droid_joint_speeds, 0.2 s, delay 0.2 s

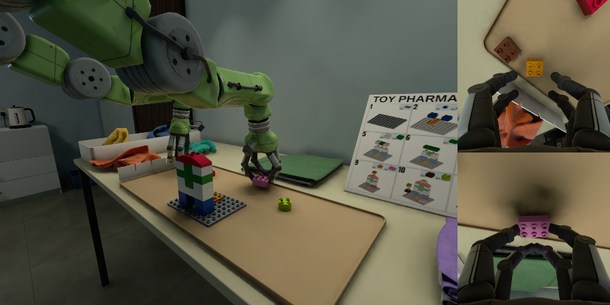R joints -16 13 39 37 154 88 63, 617 -39 798, 23 7 -97, -29 96 0, 40, tips 18 -27 146, 18 29 146, -18 5 145, -18 -4 145. L joints 9 -1 53 41 35 -121 78, 511 293 816, -10 10 -99, -70 -72 0, 54, tips 18 35 147, 18 -35 146, -18 -35 147, -18 34 147. Torso joints 741. Base. Camera 118 -455 1031, 63 74 -24, 75 -66 -3

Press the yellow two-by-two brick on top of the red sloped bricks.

[0.03, -0.19, 0.18, 0.09, 0.12, 0.13, -0.79, 0.80, 0.000, 0.000, 0.000, 0.000, 0.000, 0.000, 0.000, 0.000, 0.000, 0.000, 0.000, 0.000, 0.00, 0.00, 0.00, 0.00, 0.00, 0.00, 0.00, 0.57, 0.000, 0.000, 0.000, 0.000, 0.000, 0.000, 0.000, 0.000, 0.000, 0.000, 0.000, 0.000, 0.000, 0.000, 0.000, 0.00]
